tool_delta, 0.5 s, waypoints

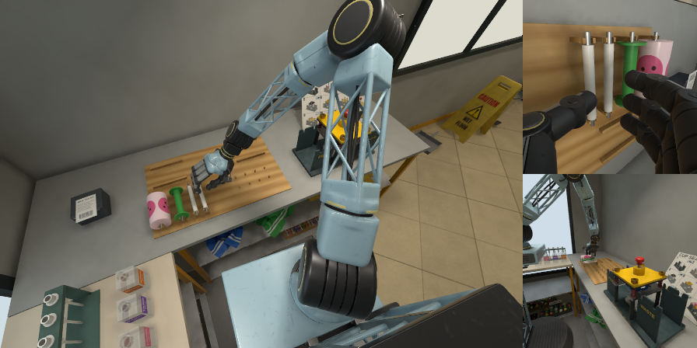R -237 752 509, -59 77 -25, -72 -64 -26, 30, tips 0 -28 176, 30 25 178, 0 26 178, -30 26 178. Base. Head -19 53. Camera 888, 0 80 60, 100 0 0

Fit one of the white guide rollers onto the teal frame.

R500489545497500496501t500500501i500500499m500500500r500500499 B500500500
